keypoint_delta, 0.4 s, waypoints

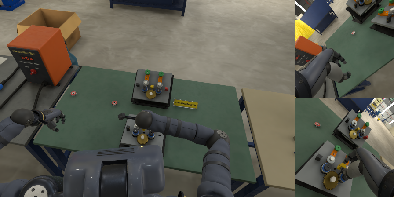R 13 804 539, 0 100 0, 17 0 99, 2, tips 15 35 124, 16 58 126, 7 45 63, -10 42 56, -22 42 51. L -397 766 500, 0 100 1, -30 1 -95, 17, tips 15 -25 125, 15 -69 126, 7 -43 74, -10 -40 66, -21 -39 59. Base. Camera 938, 3 74 67, 100 -4 0

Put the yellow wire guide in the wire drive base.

R501524500501501504499501495t502515495i502485495m500500501r500499501l501500500 L501499500498500496501500504t500500500i501500500m500500500r500500500l500499499 B500500500
